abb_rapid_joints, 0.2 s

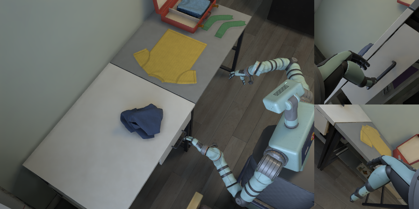R joints 45 71 -10 133 93 -113 91, 502 -272 209, 0 0 -100, 100 0 0, 81, tips 13 -10 103, 18 89 104, 3 90 105. L joints 19 27 -19 113 -31 -42 75, 595 209 74, 76 0 -65, -65 0 -76, 34, tips 13 -16 105, 18 -63 105, 4 -63 105. Torso joints 111. Base. Camera 214 977 1955, 31 -41 -86, -85 -53 -6
T_ROB_R: MoveAbsJ [44.6,70.9,-9.7,132.7,93.0,-112.8,90.8], vmax, fine, tool0;
T_ROB_R: g_MoveTo 80.6;
T_ROB_R: Set_thumb [12.6,-10.4,103.3];
T_ROB_R: Set_index [17.8,89.0,104.3];
T_ROB_R: Set_middle [3.4,89.6,105.3];
T_ROB_L: MoveAbsJ [18.9,27.4,-19.0,112.7,-30.5,-41.5,74.9], vmax, fine, tool0;
T_ROB_L: g_MoveTo 34.4;
T_ROB_L: Set_thumb [13.0,-15.7,104.5];
T_ROB_L: Set_index [17.6,-62.7,105.4];
T_ROB_L: Set_middle [3.6,-62.6,105.1];
Set_torso [110.7];
Set_base [0.0,0.0,0.0];

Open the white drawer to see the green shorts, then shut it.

T_ROB_R: Set_thumb [12.6,-10.3,103.3];
T_ROB_L: MoveAbsJ [19.3,27.1,-18.8,111.2,-32.0,-39.6,75.7], vmax, fine, tool0;
T_ROB_L: g_MoveTo 25.0;
T_ROB_L: Set_thumb [13.0,-24.7,102.5];
T_ROB_L: Set_index [17.7,-56.7,104.4];
T_ROB_L: Set_middle [3.6,-59.6,104.1];
